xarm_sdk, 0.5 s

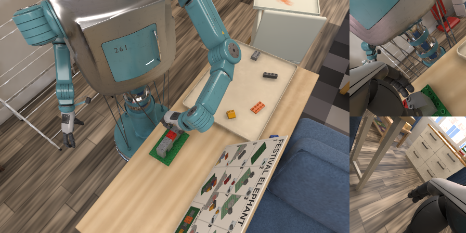R 90 -347 695, 0 0 -100, 77 -64 0, 96, tips 15 -12 123, 21 106 124, 4 106 125. L 372 25 850, 0 0 -100, 89 46 0, 34, tips 15 -22 124, 23 -71 125, 6 -71 125. Base. Camera 754 -171 1658, -46 24 -86, 50 87 -3
right.set_servo_cartesian([89.9, -346.5, 694.8, -179.9, 0.0, 50.0])
right.set_gripper_position(850)
right.move_thumb(15.0, -12.0, 123.1)
right.move_index(21.2, 105.7, 124.2)
right.move_middle(4.1, 106.2, 125.3)
left.set_servo_cartesian([371.6, 25.0, 850.4, -179.9, 0.0, 117.5])
left.set_gripper_position(298)
left.move_thumb(15.1, -22.3, 124.5)
left.move_index(23.4, -70.8, 125.5)
left.move_middle(6.5, -71.1, 124.6)
base.move(0.0, 0.0, 0.0)

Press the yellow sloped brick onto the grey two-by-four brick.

right.set_servo_cartesian([89.8, -346.3, 694.9, -179.9, 0.0, 50.0])
right.move_thumb(15.0, -11.9, 123.1)
right.move_index(21.2, 105.6, 124.3)
right.move_middle(4.0, 106.1, 125.3)
left.set_servo_cartesian([380.3, 86.9, 875.5, -180.0, 0.1, 126.5])
left.set_gripper_position(397)
left.move_thumb(15.1, -16.2, 124.5)
left.move_index(23.4, -76.2, 125.4)
left.move_middle(6.5, -76.1, 125.7)
